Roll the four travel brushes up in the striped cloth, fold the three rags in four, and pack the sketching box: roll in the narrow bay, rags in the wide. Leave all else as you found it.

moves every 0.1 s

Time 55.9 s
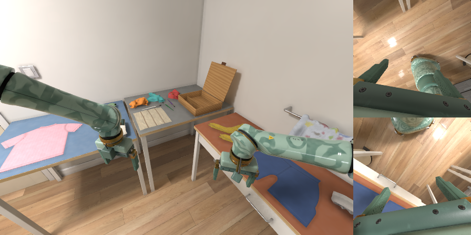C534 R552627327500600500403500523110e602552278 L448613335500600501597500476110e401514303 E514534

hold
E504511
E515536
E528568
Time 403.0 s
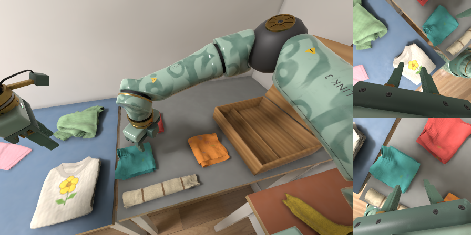C546 R475604319496599510545493589055e544524317 L417578304506599511570503429040e370530241 E486546

R512499474497482498500
R512500474497482498500
R511500475497482497500
R511500476498483497503
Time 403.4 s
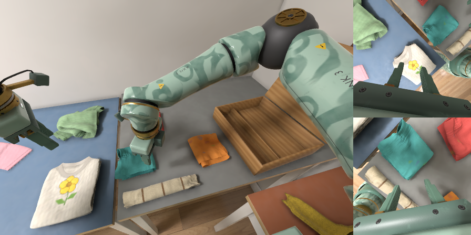C546 R480604308498600505520496598058e547522317 L417578304506599511570503429040e370530241 E486546

R510501477498485498500
R510503478498486499500
R509506479499486499500
R509509479499486500500
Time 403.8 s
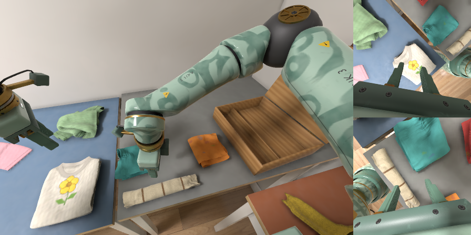C546 R484606300499600503499497600061e547521317 L417578304506599511570503429040e370530241 E486546

R508512478498487500500
R508514480498487499503
R508515481499487499500
R507515482499488500500
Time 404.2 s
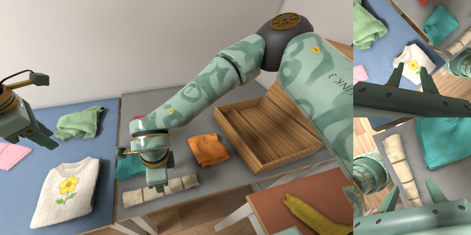C546 R487612291500600501480499598064e546524318 L417578304506599511570503429040e370530241 E486546

R504509488499492500500
R502503495
hold
hold
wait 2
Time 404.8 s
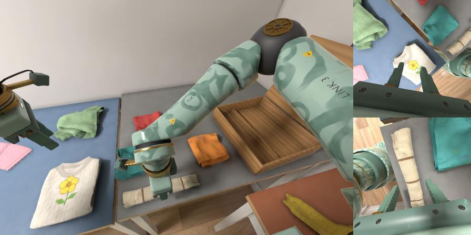C546 R488614288500600500473500596064e545525318 L417578304506599511570504429040e370530241 E486546

R500508500
R500516500500500500497
R500520499500500500497
R500518499
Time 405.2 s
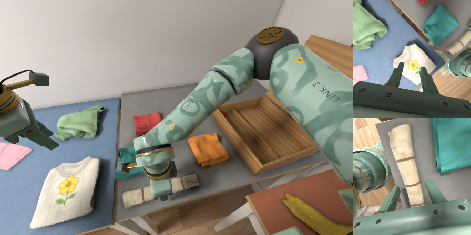C546 R488620288500600500473500596061e544529318 L417578304506599511570503429040e370530241 E486546

R501514499
R500509499
R500507499
R500506500
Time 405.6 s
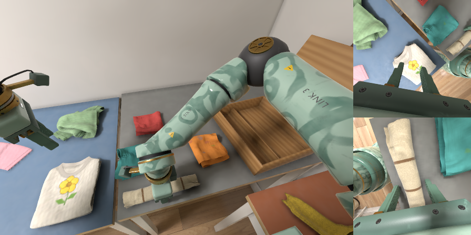C546 R488625288500600500473500596061e542532318 L417578304506599511570504429040e370530241 E486546

R500503500
hold
hold
R501500500500500500491
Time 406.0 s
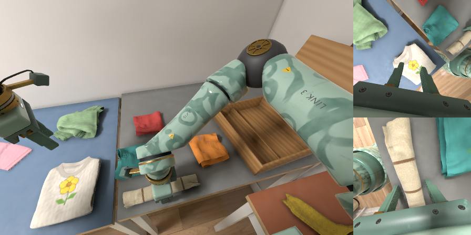C546 R488626288500600500473500596061e542533318 L417578304506599511570504429040e370530241 E486546

hold
hold
hold
R500499499500500500492
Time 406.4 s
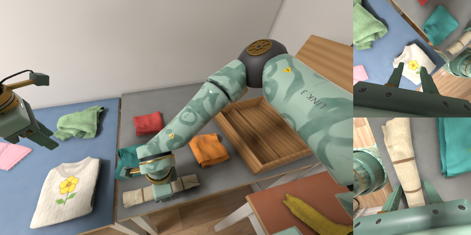C546 R488626288500600500473500596044e542533318 L417578304506599511570503429040e370530241 E486546

hold
R500499499500500500494
R500500500
R500500500500500500494
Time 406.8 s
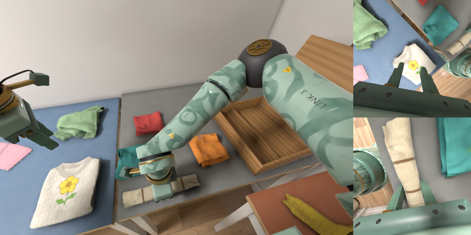C546 R488626288500600500473500596032e542533318 L417578304506599511570503429040e370530241 E486546

hold
hold
hold
R500499500500500500494
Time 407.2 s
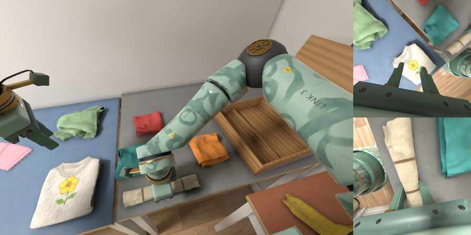C546 R488626288500600500473500596026e542533318 L417578304506599511570503429040e370530241 E486546

hold
hold
R500500499501500500494
hold
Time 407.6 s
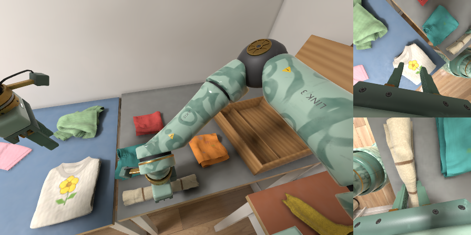C546 R488626288500600500473500596022e542533318 L417578304506599511570504429040e370530241 E486546

R501500499500500500500
hold
R500500500500500500490
R500500500500500500490
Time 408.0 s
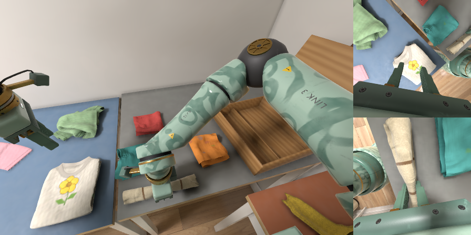C546 R488625288500600500473500596018e542533318 L417578304506599511570503429040e370530241 E486546

R501501498500500500491
R500501499500500500491
R500501500500500500491
hold
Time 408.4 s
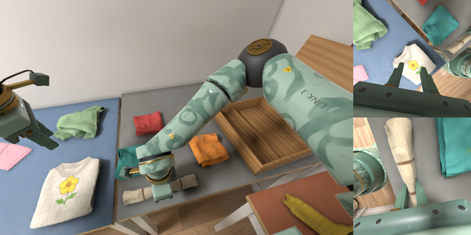C546 R488625288500600500473500596017e542533318 L417578304506599511570503429040e370530241 E486546

hold
hold
hold
hold
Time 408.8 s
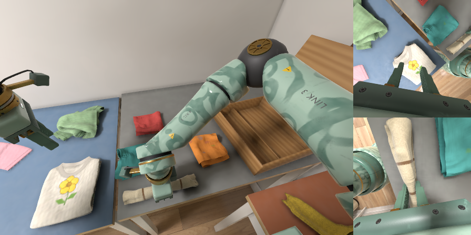C546 R488625288500600500473500596017e542533318 L417578304506599511570503429040e370530241 E486546

hold
hold
hold
hold
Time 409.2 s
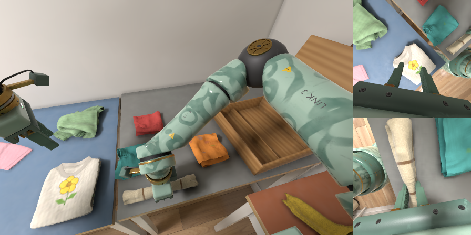C546 R488625288500600500473500596017e542533318 L417578304506599511570504429040e370530241 E486546

R500498499
R500495499
R501491500
R501488500
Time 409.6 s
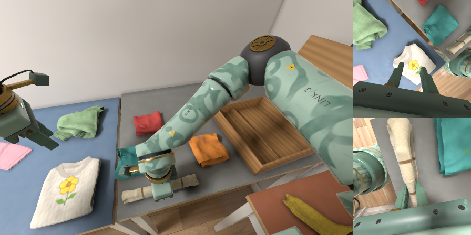C546 R488623288500600500473500596017e543532318 L417578304506599511570503429040e370530241 E486546

R500486500
R500486500
R500486501
R501488501
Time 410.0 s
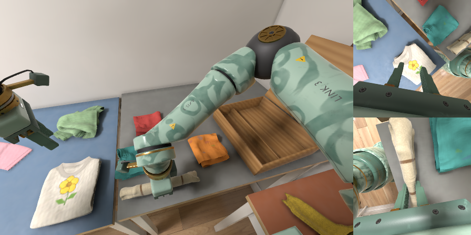C546 R488617289500600500473500596017e544528318 L417578304506599511570503429040e370530241 E486546

R501492500
hold
hold
hold
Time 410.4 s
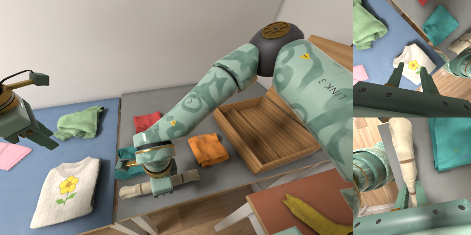C546 R488616289500600500473500596017e545526318 L417578304506599511570503429040e370530241 E486546

hold
hold
hold
hold
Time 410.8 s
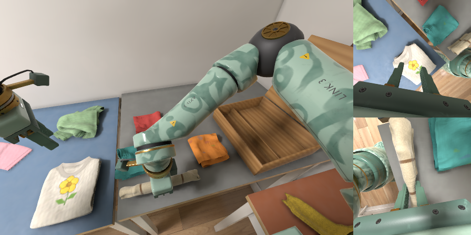C546 R488616289500600500473500596017e545526318 L417578304506599511570503429040e370530241 E486546

hold
hold
hold
hold
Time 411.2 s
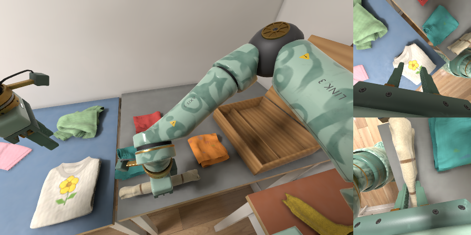C546 R488616289500600500473500596017e545526318 L417578304506599511570503429040e370530241 E486546

hold
hold
hold
hold
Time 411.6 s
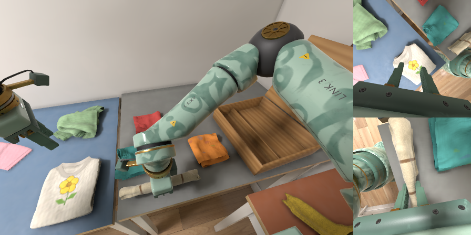C546 R488616289500600500473500596017e545526318 L417578304506599511570503429040e370530241 E486546

hold
hold
hold
hold
hold
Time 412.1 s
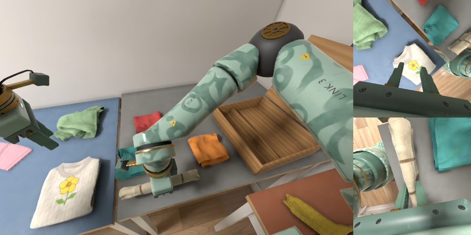C546 R488616289500600500473500596017e545526318 L417578304506599511570503429040e370530241 E486546

hold
hold
hold
hold
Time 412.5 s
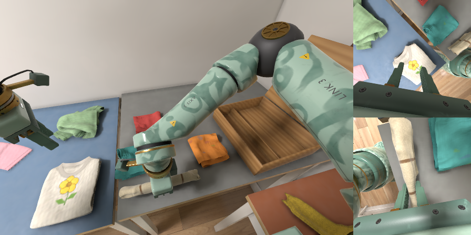C546 R488616289500600500473500596017e545526318 L417578304506599511570503429040e370530241 E486546

hold
hold
hold
hold
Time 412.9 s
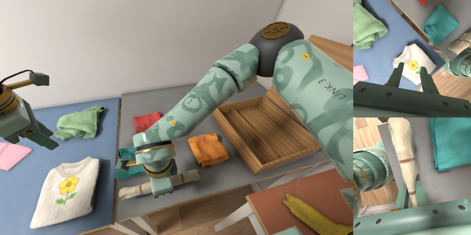C546 R488616289500600500473500596017e545526318 L417578304506599511570503429040e370530241 E486546

hold
hold
hold
hold
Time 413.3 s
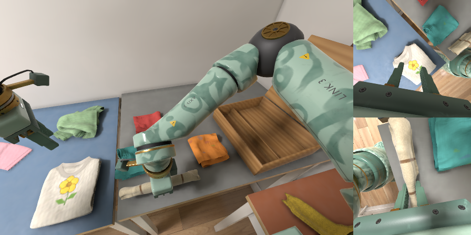C546 R488616289500600500473500596017e545526318 L417578304506599511570503429040e370530241 E486546

hold
hold
hold
R501489504500502500500
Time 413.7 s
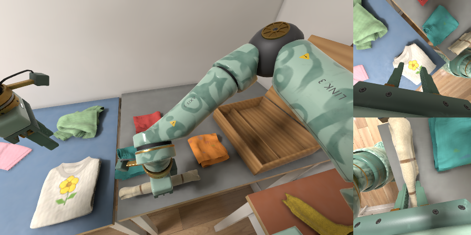C546 R488616289500600500473500596017e545526318 L417578304506599511570503429040e370530241 E486546

R503479508500505500500
R505475510500507500500
R506476510500507500500
R508478511500507500500
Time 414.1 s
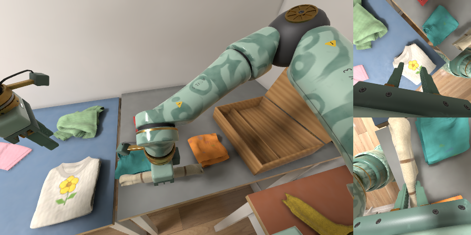C546 R490606293500600500482500598017e551521318 L417578304506599511570503429040e370530241 E486546

R509480512500507500500
R510484512500507500500
R512486513500507499500
R513489513500510499500
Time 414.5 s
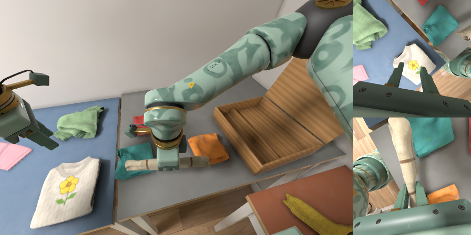C546 R495599298500600499493501600017e558517317 L417578304506599511570503429040e370530241 E486546

R515491515501513500500
R519493516501515500500
R522493517500516500500
R524493518500516500500e526495494
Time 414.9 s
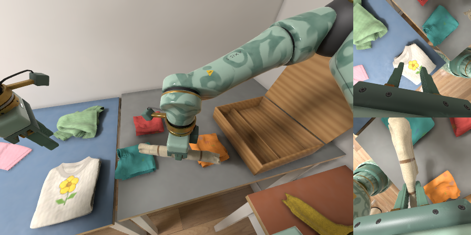C546 R503596305499600500515500599017e568515316 L417578304506599511570503429040e370530241 E486546

R526493519500516499500
R528494520500515499500
R530495520500515499500
R531495520501515500500
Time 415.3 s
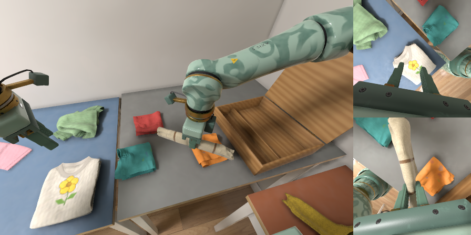C546 R515594313500600499537501593017e581514312 L417578304506599511570503429040e370530241 E486546

R531496520501515500500
R531497519500515499500
R530497519500516499500
R529498517500516499500
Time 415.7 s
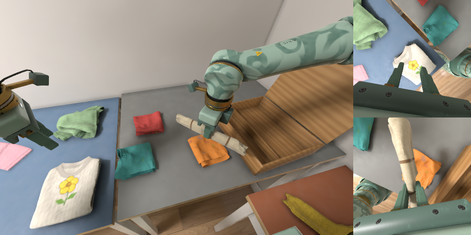C546 R527593321500600500556500583017e594515308 L417578304506599511570503429040e370530241 E486546

R528498515500515499500
R528499514500514500500
R528500514501512500500
R529500514501511500500
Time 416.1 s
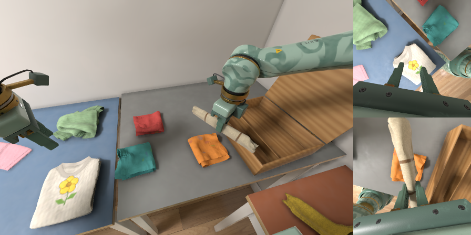C546 R539593328499600500571500570017e603518303 L417578304506599511570503429040e370530241 E486546

R529501514500511499500
R529501514500511499500e517509489
R530502514500511499500e517512489
R529502512500511499500e518513488
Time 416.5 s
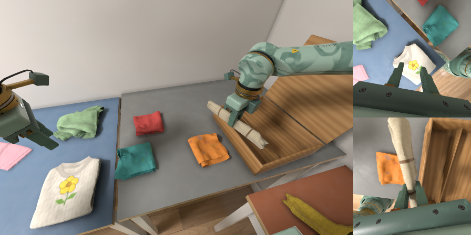C546 R551593334500600500581501558017e611522297 L417578304506599511570503429040e370530241 E486546

R527502511501511500500e515513489
R524502511501511500500e513511490
R522503510500512499500e510508492
R519503507500512499500e506504494
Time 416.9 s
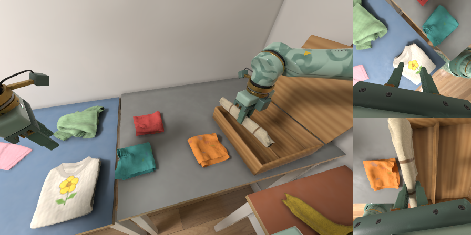C546 R561595338500600500590500543017e616527293 L417578304506599511570503429040e370530241 E486546

R516504505500511499500
R512505504500507500500
R510507503500504500500
R509510502500502500500
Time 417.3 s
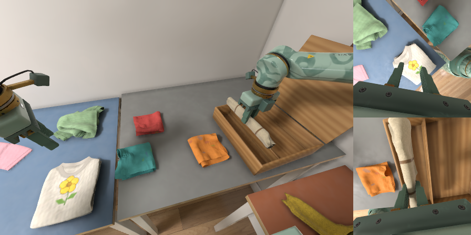C546 R566598340500600500594500535017e618528292 L417578304506599511570503429040e370530241 E486546

R508512502501502500500
R505514501501503500500
R503514500
R502508500500501499500
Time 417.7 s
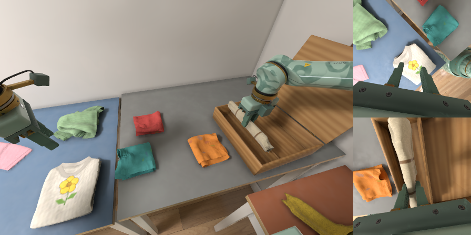C546 R568604340500600500595500532017e619531291 L417578304506599511570503429040e370530241 E486546

R501503500
hold
hold
hold
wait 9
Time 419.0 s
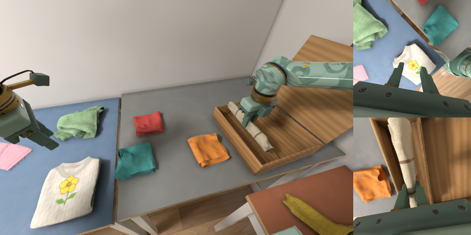C546 R568604341500600500595500532017e619531292 L417578304506599511570504429040e370530241 E486546

hold
hold
hold
hold
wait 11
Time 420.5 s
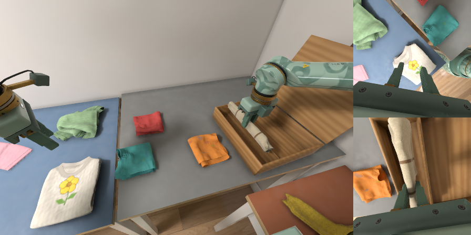C546 R568604341500600500595500532017e619531292 L417578304506599511570504429040e370530241 E486546

hold
hold
hold
hold
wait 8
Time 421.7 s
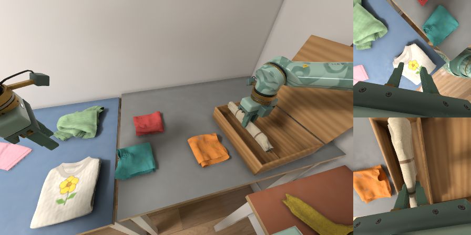C546 R568604341500600500595500532017e619531292 L417578304506599511570504429040e370530241 E486546

hold
hold
hold
hold
hold
